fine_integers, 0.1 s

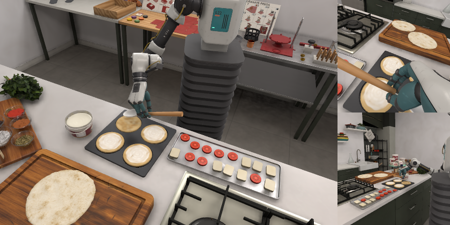R 468 -286 106, 11 39 -91, 95 -31 -2, 11, tips 15 32 124, 25 58 126, 6 59 125, -10 43 56, -22 42 51. Base. Camera 1224 -161 758, -77 -4 -64, -10 99 6
46776,-28564,10572,-22998,-16659,-4755,1117,1509,3233,12404,2460,5810,12552,560,5890,12549,-1047,4292,5597,-2209,4198,5059,0,0,0

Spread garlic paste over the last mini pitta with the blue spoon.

46691,-28591,9091,-22994,-16653,-4749,0,1979,5587,11502,2095,4341,11913,557,4903,12079,-1022,4273,5585,-2142,4117,5100,1,11,1
